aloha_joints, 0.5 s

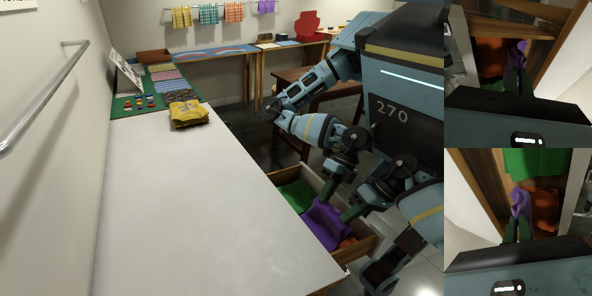R joints 74 24 -106 137 8 -99 17, 283 -38 789, 52 18 -84, -85 -1 -53, 6. L joints 74 26 -107 139 7 -99 18, 279 51 790, 52 -18 -84, 85 0 52, 6. Torso joints 427. Base. Camera 730 351 1349, -24 -79 -56, -95 32 -5
[1.286, 0.460, -1.869, 2.429, 0.116, -1.730, 0.317, 0.06, 1.289, 0.416, -1.856, 2.394, 0.139, -1.736, 0.304, 0.06, 0.427, 0.000, 0.000, 0.000]

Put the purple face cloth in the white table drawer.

[1.258, 0.484, -1.838, 2.378, 0.262, -1.619, 0.323, 0.04, 1.256, 0.440, -1.829, 2.346, 0.271, -1.632, 0.301, 0.04, 0.427, 0.000, 0.000, 0.000]
